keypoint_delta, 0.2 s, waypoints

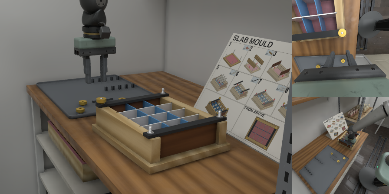R -143 254 1033, 0 100 0, -85 0 -52, 37. Base. Camera 400, 0 29 96, 100 -2 0

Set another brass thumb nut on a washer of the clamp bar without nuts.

R489500530485500516514500484 B500500500
